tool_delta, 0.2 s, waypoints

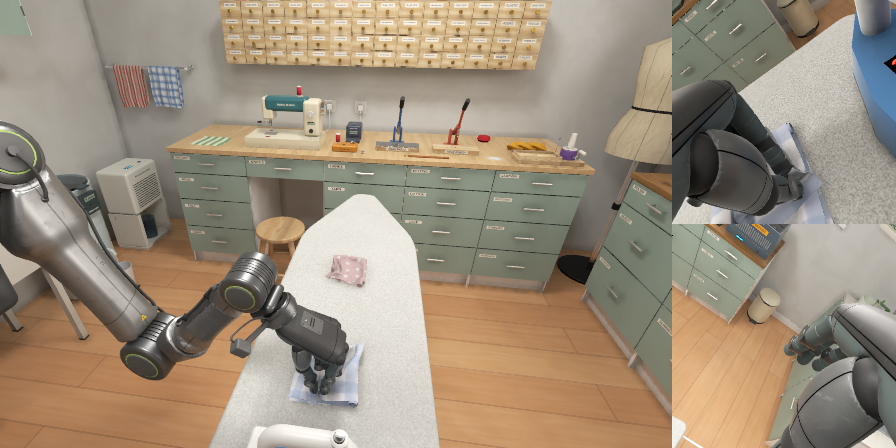R 51 -98 208, 0 100 0, 99 0 -14, 114, tips 18 -13 147, 25 124 148, 5 125 149, -15 125 145, -33 123 122. L -22 563 408, 0 100 0, -100 0 9, 0, tips 18 -46 149, 20 -62 150, 7 -53 75, -12 -51 67, -26 -49 61. Camera 1469, 0 48 88, 100 -1 0

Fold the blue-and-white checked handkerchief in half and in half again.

R500499500500500500500 L498502506499501507500t502481494i503517494m500501501r500500500l501501501
